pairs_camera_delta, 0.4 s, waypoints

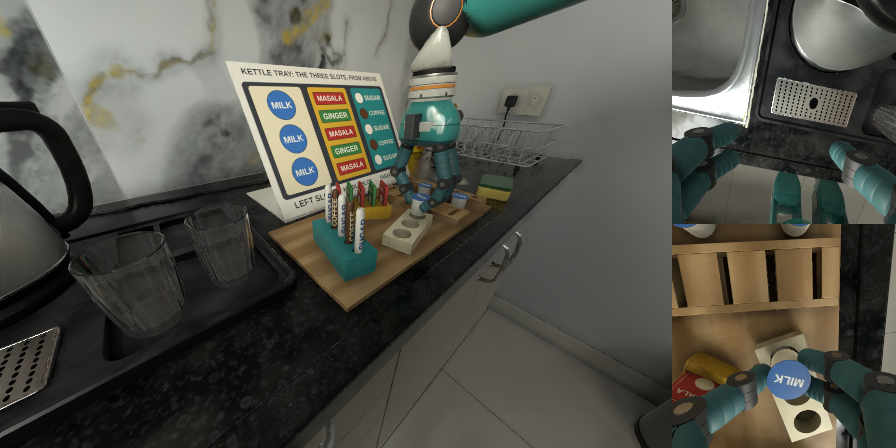R 141 -44 382, 7 88 47, 63 33 -71, 18, tips 0 -17 145, 12 18 146, -12 18 146. L -350 -15 14, 0 86 51, 66 -38 65, 70, tips 0 44 146, 12 -42 147, -12 -42 147. Base. Head -38 30. Camera 213, 0 -87 -50

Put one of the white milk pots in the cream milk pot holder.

R: position x=+0 y=+13 z=+8 rotation rx=-0.2 ry=+0.0 rz=-0.1 grip=-15 thumb thumb_x=+0 thumb_y=+6 thumb_z=-3 index index_x=+0 index_y=-6 index_z=-2 middle middle_x=+0 middle_y=-6 middle_z=-2 | L: position x=+0 y=+0 z=+0 grip=+1 thumb thumb_x=+0 thumb_y=+0 thumb_z=+0 index index_x=+0 index_y=+0 index_z=+0 middle middle_x=+0 middle_y=+0 middle_z=+0 | base forward=+0 left=+0 turn_left=+0.0 | head pan=+0.1 tilt=+0.0
